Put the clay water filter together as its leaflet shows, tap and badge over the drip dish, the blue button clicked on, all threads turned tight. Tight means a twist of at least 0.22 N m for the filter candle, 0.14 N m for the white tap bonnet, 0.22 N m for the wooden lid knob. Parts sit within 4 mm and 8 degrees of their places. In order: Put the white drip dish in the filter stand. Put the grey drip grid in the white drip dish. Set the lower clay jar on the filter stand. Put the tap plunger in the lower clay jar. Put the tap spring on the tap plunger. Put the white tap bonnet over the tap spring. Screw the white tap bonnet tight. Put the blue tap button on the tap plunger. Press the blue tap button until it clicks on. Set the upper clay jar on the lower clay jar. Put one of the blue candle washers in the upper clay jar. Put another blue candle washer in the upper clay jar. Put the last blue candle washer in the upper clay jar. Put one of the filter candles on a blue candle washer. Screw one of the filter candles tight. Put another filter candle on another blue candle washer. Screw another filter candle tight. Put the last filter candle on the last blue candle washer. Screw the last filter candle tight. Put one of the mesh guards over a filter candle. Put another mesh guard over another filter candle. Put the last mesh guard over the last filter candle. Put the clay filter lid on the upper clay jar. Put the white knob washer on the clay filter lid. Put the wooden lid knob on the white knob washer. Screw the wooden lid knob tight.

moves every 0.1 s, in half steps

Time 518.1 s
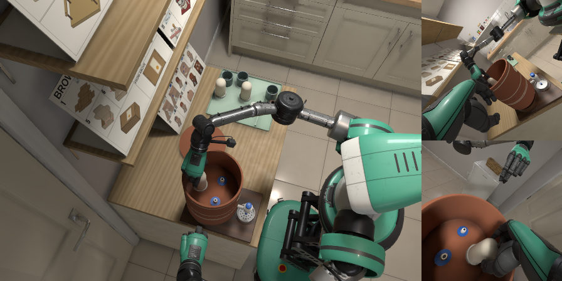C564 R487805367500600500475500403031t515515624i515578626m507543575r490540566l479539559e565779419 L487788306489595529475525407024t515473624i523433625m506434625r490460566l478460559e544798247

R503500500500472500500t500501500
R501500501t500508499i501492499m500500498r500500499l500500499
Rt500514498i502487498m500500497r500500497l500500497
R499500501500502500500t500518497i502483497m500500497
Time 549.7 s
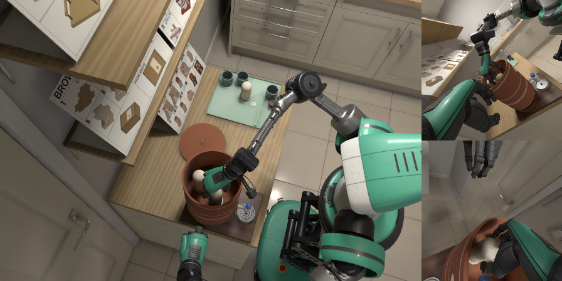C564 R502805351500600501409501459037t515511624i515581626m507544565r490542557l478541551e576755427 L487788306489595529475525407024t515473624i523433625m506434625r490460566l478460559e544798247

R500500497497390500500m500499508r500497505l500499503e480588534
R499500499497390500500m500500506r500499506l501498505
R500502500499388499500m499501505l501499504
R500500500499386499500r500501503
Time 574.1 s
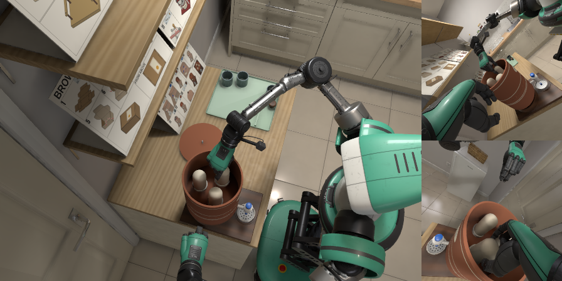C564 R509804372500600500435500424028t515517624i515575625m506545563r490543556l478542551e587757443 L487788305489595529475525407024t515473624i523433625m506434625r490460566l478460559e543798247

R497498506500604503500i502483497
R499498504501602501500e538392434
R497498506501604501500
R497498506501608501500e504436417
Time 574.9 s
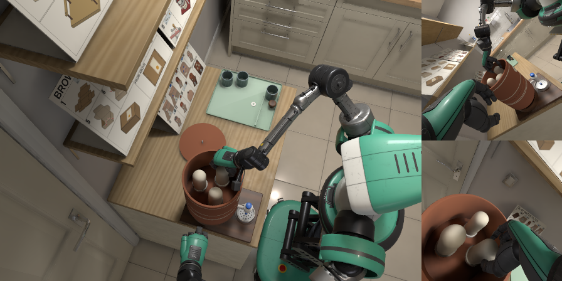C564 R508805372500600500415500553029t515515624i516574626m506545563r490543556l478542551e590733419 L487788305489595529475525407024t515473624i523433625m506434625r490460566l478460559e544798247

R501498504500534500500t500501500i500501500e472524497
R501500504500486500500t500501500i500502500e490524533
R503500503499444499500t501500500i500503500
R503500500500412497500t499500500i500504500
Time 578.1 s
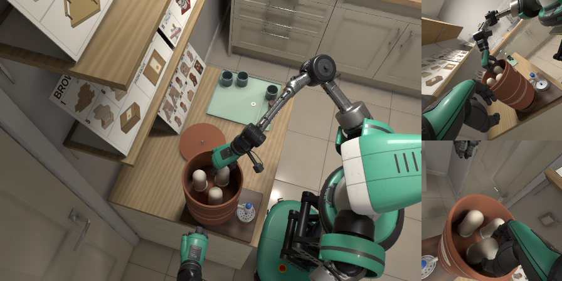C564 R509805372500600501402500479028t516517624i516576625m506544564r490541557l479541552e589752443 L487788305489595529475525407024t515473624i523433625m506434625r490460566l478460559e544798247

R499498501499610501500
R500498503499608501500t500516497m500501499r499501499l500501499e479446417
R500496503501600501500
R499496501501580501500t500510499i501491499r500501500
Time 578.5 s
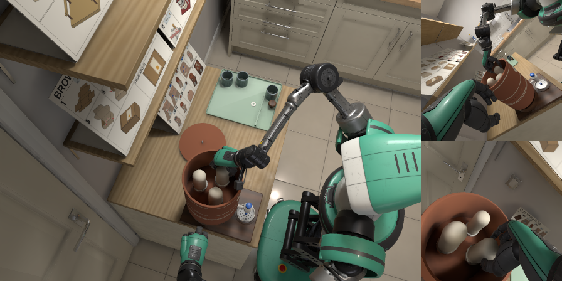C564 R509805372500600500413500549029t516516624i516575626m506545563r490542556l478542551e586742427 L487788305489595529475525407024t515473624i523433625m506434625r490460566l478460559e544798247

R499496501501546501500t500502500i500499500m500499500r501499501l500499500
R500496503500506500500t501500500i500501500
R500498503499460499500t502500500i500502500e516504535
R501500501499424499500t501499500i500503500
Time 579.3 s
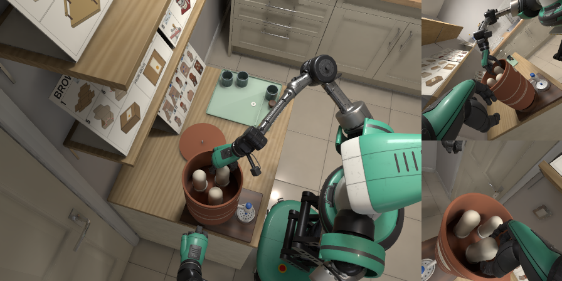C564 R509805372501600501404501472036t516512625i516581626m506544565r491541558l478541552e589750440 L487788306489595529475525407024t515473624i523433625m506434625r490460566l478460559e544798247

R500500497497392500500m500500506r499500505l501499506e487594550
R501500499497392500500m500500506
R501502501499390499500r499500503
R501502501497388500500t498498500r500500502l500500502
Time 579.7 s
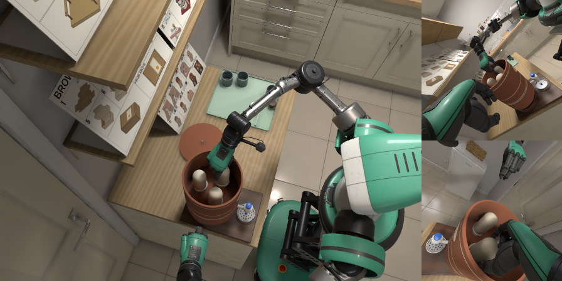C564 R508805372500600502440502420034t516514625i515581626m506543571r490541563l479540557e585766446 L487788305489595529475525407024t515473624i523433625m506434625r490460566l478460559e544798247

R501500501496388499500e446550458
R500498500496388499500r500500502
R500498497499388499500m500500501
R501500496500390500500t500503500i500501500m500500502r500500502l500500502e441500398
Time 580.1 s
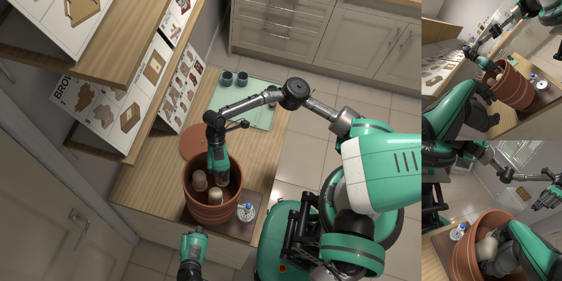C564 R508805372500600500524500403036t515512625i515582626m506544573r490541565l478539558e573775434 L487788306489595529475525407024t515473624i523433625m506434625r490460566l478460559e544798247

R503500497500398500500t500504500
R501496499500414500500t500505500
R503500500501448499500t500504500
Rt500504500
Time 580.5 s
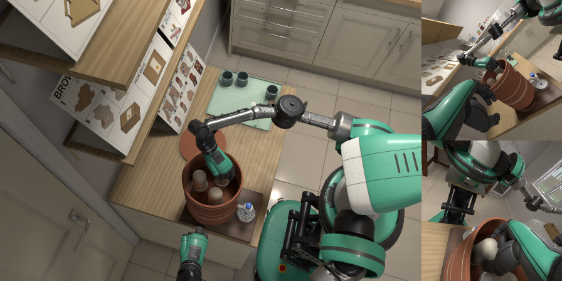C564 R509805372500600499568500426033t515516625i515583626m506544574r490541566l478539560e565774415 L487788305489595529475525407024t515473624i523433625m506434625r490460566l478460559e544798247

Rt500502500i500498500
Rt501507499i501492500m500500499r500500499l501500498
Rt501512498i501487499m500500497r500500497l501500497
Rt501514497i501486498
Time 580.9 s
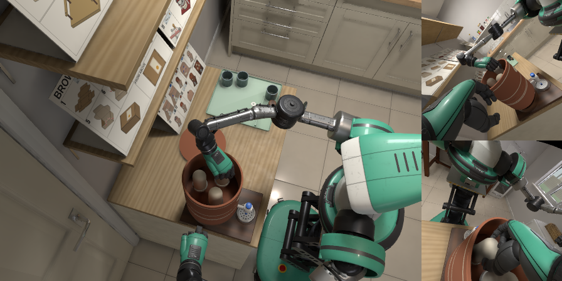C564 R509805372500600500568500426028t515518624i515578626m506544573r490541565l479539558e565774414 L487788306489595529475525407024t515473624i523433625m506434625r490460566l478460559e544798247

R501500499500506500500t501514497m500500497r500500497l501500497
R500500500500534500500t501518497i501485498m500500497r500500497e517496545
R500500500501568501500m500500497l500500498
R500500500500594503500m500500497r500500497l500500498
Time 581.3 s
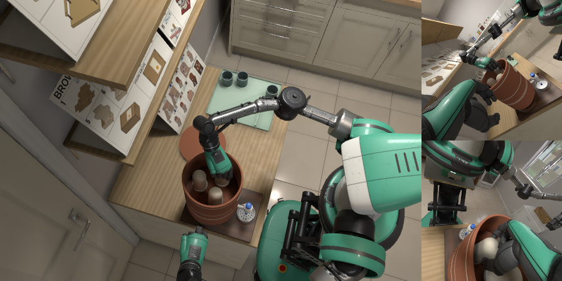C564 R509805372500600501542501409027t515519624i515578626m506544568r490540561l479540555e568773423 L487788306489595529475525407024t515473624i523433625m506434625r490460566l478460559e544798247

R500500500499604501500m500500497l500500498e557496607
R499500501499608501500
R497500500499610501500t501516497i502484497m500500497r500501497l500501498
R497500500499612501500e565454559
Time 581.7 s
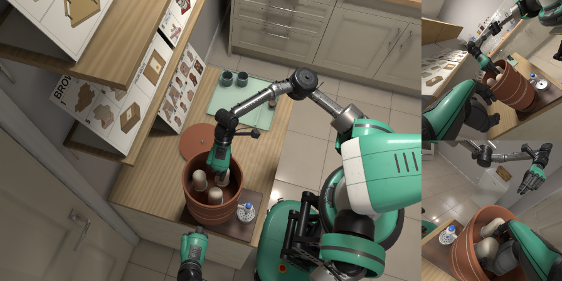C564 R509805372500600501468501405027t516519625i516578626m506544565r490541558l479540553e579771442 L487788305489595529475525407024t515473624i523433625m506434625r490460566l478460559e544798247

R497500500499610501500
R497500500499608501500m500501498r499501499l500501499
R497500500499606501500
R496500501500606500500e520420469
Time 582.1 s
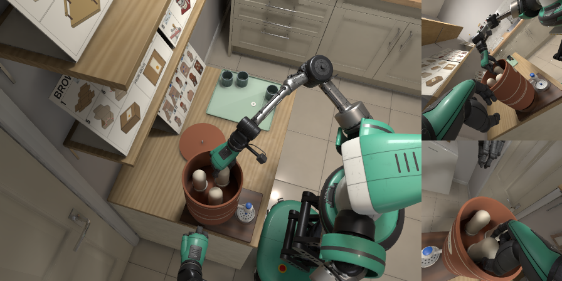C564 R509805372500600500416500445027t516519625i516578625m506545563r490542557l478541551e589758446 L487788305489595529475525407024t515473624i523433625m506434625r490460566l478460559e544798247

R496498501501606501500r500502499
R497498503501608501500
R497498503500610503500e482442419
R496498504501604501500
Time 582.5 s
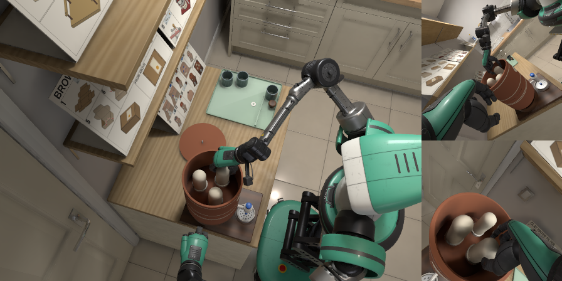C564 R509805372500600500403500526028t516518625i517577625m506545563r490543556l478541551e588744433 L487788305489595529475525407024t515473624i523433625m506434625r490460566l478460559e544798247

R497498506501594501500t500515497i500488498e473468414
R499498504500566500500t500507499i500495499
R499498504t500501500i500501500
R499498504500482500500t501500500i500502500
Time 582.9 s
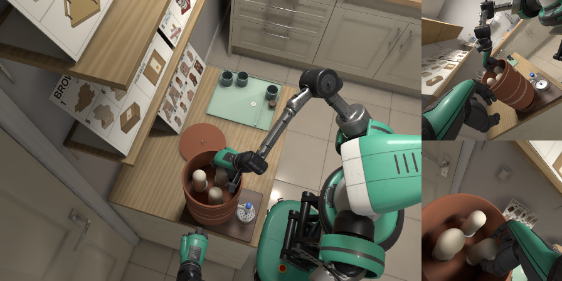C564 R508805372500600500419500558031t516515625i517577625m506545563r490543556l478541551e584740422 L487788305489595529475525407024t515473624i523433625m506434625r490460566l478460559e543798247

R500498503500440500500t501500500i500503500
R501500501500410497500t499500500i500504500e527526578
R501502501500396497500t498499500i500504500
R500502500499392499500i500502500
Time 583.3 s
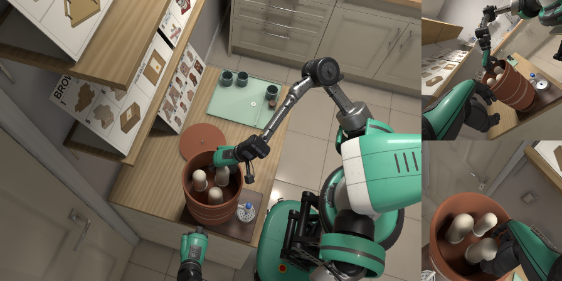C564 R509805372500600501400500510034t517514625i516581625m506545563r490543556l478541551e589744435 L487788306489595529475525407024t515473624i523433625m506434625r490460566l478460559e544798247

R501500499499392499500t499498499m500500501e510566569
R500500497499392499500i499500500m500499505r500500503l500499504e496580555
R500498497497392500500t499498500m500498507r500499504l500499503
R500502500499392499500m500499507r500499504
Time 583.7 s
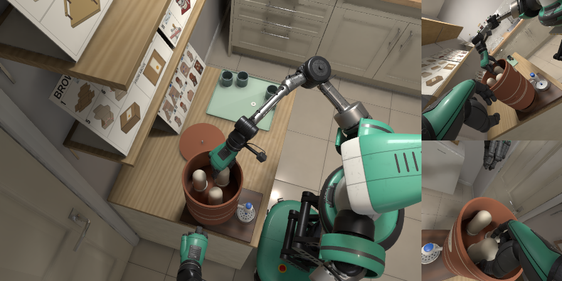C564 R508805372500600502426501432033t516514624i516582625m506543568r490543559l478540554e588759446 L487788305489595529475525407024t515473624i523433625m506434625r490460566l478460559e544798247

R500500503499390499500l500500502
R501500501497386497500t499496500r500500502
R501498499494386497500t499497500
R500500497497388497500t500499500m500500501r500500502l501500501
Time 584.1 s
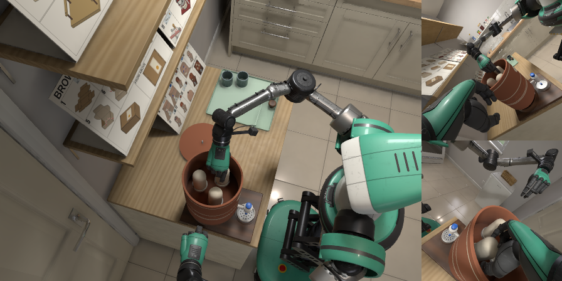C564 R508805373500600501495501400037t515510625i515582625m506543571r490542561l478540556e578772440 L487788306489595529475525407024t515473624i523433625m506434625r490460566l478460559e544798247

R500500497499390499500m500500503r500498505l501499504e436512405
R503498497499394499500t500506500i500495500e442492394
R503496497499402499500t500505500
R501496499500432497500i500495500
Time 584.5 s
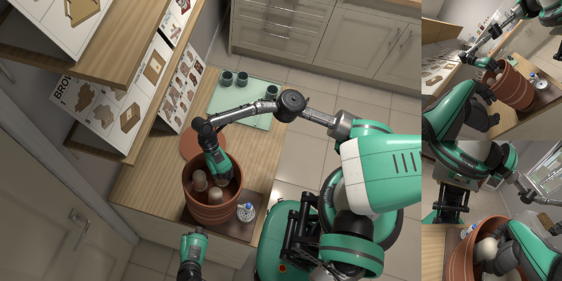C564 R508805372499600500562500421031t515515625i515579625m506543574r490540566l479539560e567773421 L487788305489595529475525407024t515473624i523433625m506434625r490460566l478460559e543799247

R503498500501470499500t500504500i500501500
R503500503501514499500
R501500504501552501500t500502500i500497500e524496566
R500500503500582500500t501508499i501490499m500500498r500500498l500500498
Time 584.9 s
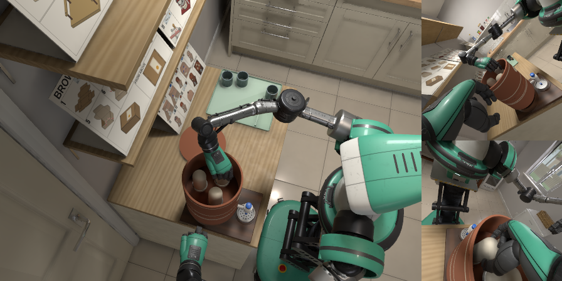C564 R508805372500600501548501412030t515517625i515579625m506543574r490540566l479539560e567773421 L487788306489595529475525407024t515473624i523433625m506434625r490460566l478460559e543798247

R501498501499600501500t501513498i501484498m500500497r500500497
R500500500499610501500t501514497i501483497m500500497l501500497e561490603
R500500500499612501500t501515497i501482497m500500497r500500497
R500500500499612501500m500500497r500500497l501501498e569456569
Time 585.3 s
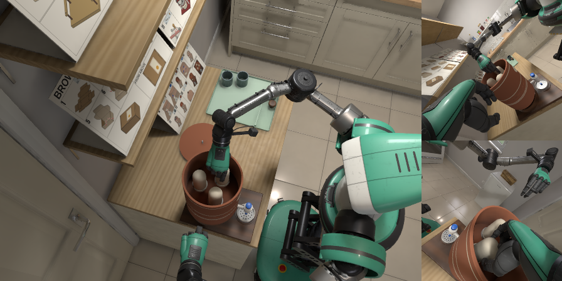C564 R509805372500600501475501403027t515518624i515577625m506543570r490540562l479540556e578771440 L487787306489595529475525407024t515473624i523433625m506434625r490460566l478460559e544797247

R499500501499612501500m500500497l501500498
R499498501499610501500m500500497r500500497l500500498
R499498501500608503500
R499498501500606503500m500500497r500501497l500500498e528418477
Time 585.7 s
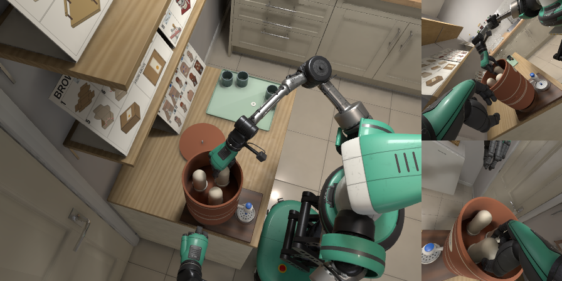C564 R509805372500600501415501447028t516517624i515577625m506543567r490540559l479540554e588759446 L487788305489595529475525407024t515473624i523433625m506434625r490460566l478460559e544798247

R499498501500606503500
R499498501499606501500t500516497m500500497r500501498l500501498
R499498501499608501500e487436422
R499496504501606501500
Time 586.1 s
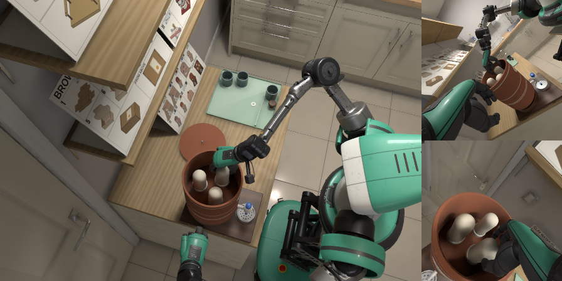C564 R509805372500600500402500518028t516517624i515576625m506543563r490541557l478541552e589744435 L487788305489595529475525407024t515473624i523433625m506434625r490460566l478460559e544798247

R500496503501600501500m500502499r500501499l500501499
R500496503501578501500t500509499i501491499m500501500e477478429
R500496503500544500500t500501500i500499500m500500501r500500501l500499500
R500496503500502500500t500499500i500501500m500499501r500499501l500499501
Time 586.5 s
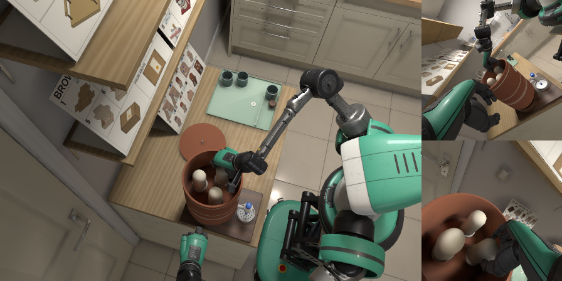C564 R508805372500600501419500559031t515514624i516576625m506544564r490542557l478541552e585739421 L487788305489595529475525407024t515473624i523433625m506434625r490460566l478460559e544798247

R500498503500456500500i499502500
R501500501499420499500t500499500i500503500e524520572
R501502501499400499500i500504500
R501502499499392499500t499498500i500504500
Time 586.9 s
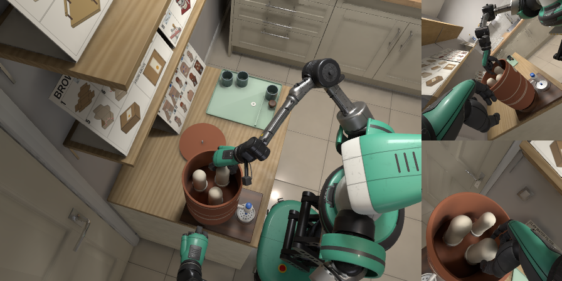C564 R508805373500600501400500508034t516513624i515580625m506544564r490541558l478540552e588743432 L487788306489595529475525407024t515473624i523433625m506434625r490460566l478460559e544798247

R501502499499390499500m500499502r500500501l501500501e514564576
R500500497497392500500m500499506r500499504
R500500497497392500500m500500506l501499505e483604551
R501502499497392500500m500500506r500499503e466616531
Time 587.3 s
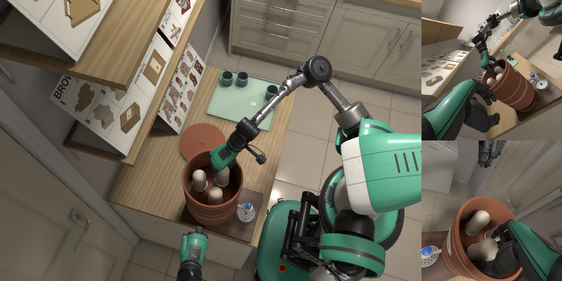C564 R509805372500600501422501438034t516513625i515582625m506543569r491540561l479540555e588758445 L487788305489595529475525407024t515473624i523433625m506434625r490460566l478460559e544798247

R500502503499390499500r500500502
R500500503497388500500m500500502r500500502l500500502
R503500500497388500500
R503500497497388500500m500500501r500500502e442528434
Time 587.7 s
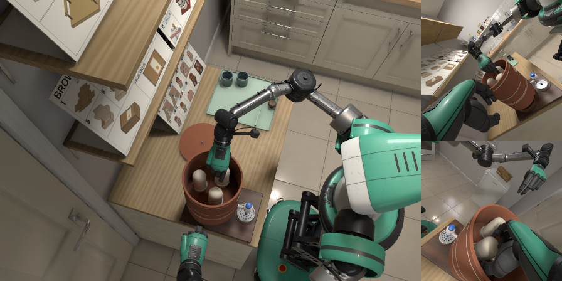C564 R509805373500600501487501401036t515512624i515582625m506543572r491540564l479539558e579774442 L487788306489595529475525407024t515473624i523433625m506434625r490460566l478460559e544798247

R500498497499388499500l500500501
R500498497500392497500t500504500i500496500m500501502r500500502l500500501e443496395
R500500497501400499500t500505500i500495500
R501498499500418500500i500495500
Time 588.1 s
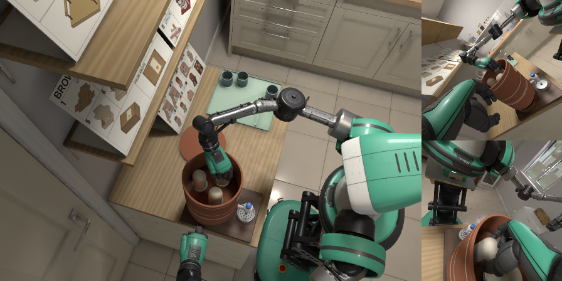C564 R508805372500600500557500418031t515515624i515579626m506544574r491540566l479539559e567774422 L487788305489595529475525407024t515473624i523433625m506434625r490460566l478460559e544797247

R503500500500452500500t500504500i501500500
Rt499500500i500499500
Rt500506499i501493499m500500499
Rt500512498i501487498m500500497r500500497l500500497
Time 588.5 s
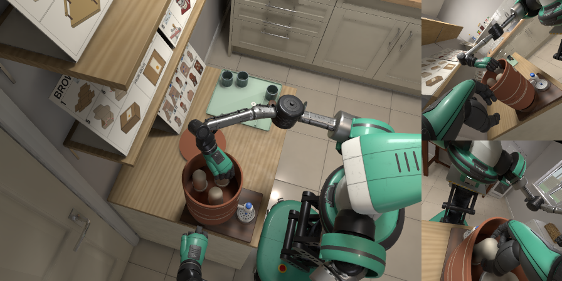C564 R509805372500600500567500426029t515517624i515578625m506544574r491540566l479539559e565774415 L487788306489595529475525407024t515473624i523433625m506434625r490460566l478460559e544797247

R500498500503510500500t501515497i502483497l501500497
R499500499503540500500m500500497r500500497e517496548
R500500500500572500500t501516497i501483497m500500497r500500497l501501498
R500500503499596501500m500500497l500500498
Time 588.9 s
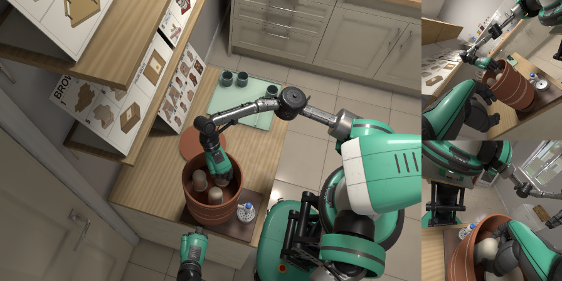C564 R509805372500600501547501412028t516517624i516576625m506544570r491540562l479540556e568774423 L487788305489595529475525407024t515473624i523433625m506434625r490460566l478460559e544798247

R500500503499608501500m500500497r500500497l500500498e559496607 Le501500499
R499500501500612503500m500500497r499500497l500500498
R499500501500612503500e567470578
R499500501499612501500m500500497r500501498l500501498
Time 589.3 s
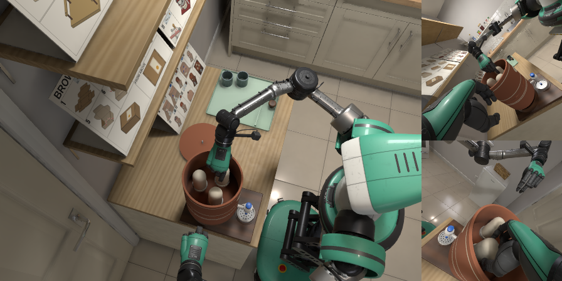C564 R509805372500600502473502404028t516518624i515576625m506544566r490540559l479540553e580771442 L487788305489595529475525407024t515473624i523433625m506434625r490460566l478460559e544798247

R497500503499610501500e555442535
R497500503500608503500
R497500503500606503500m500501498r499501499l500501499
R499498504500606503500e517426472
